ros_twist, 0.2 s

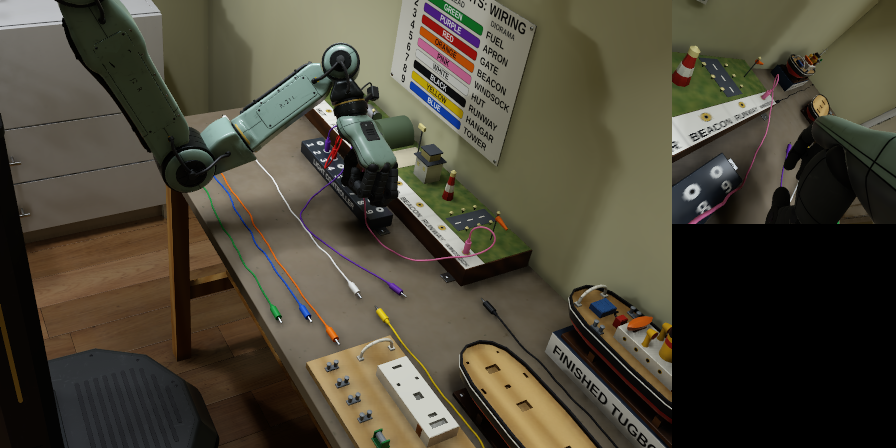R 547 -151 91, -18 -9 -98, 25 -97 5, 14, tips 22 33 129, 23 80 131, 8 52 90, -13 48 80. Base. Camera -91 -1141 916, 41 69 -60, 89 -44 10

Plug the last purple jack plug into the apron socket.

twist: {linear: {x: -0.015, y: -0.203, z: -0.034}, angular: {x: 0.05, y: -0.50, z: -1.13}}
gripper: {position: 0.015}
thumb: {thumb_x: 0.000, thumb_y: 0.000, thumb_z: 0.000}
index: {index_x: 0.000, index_y: 0.000, index_z: 0.000}
middle: {middle_x: 0.000, middle_y: 0.000, middle_z: 0.000}
ring: {ring_x: 0.000, ring_y: 0.000, ring_z: 0.000}
cmd_vel: {linear: {x: 0.000, y: 0.000}, angular: {z: 0.00}}
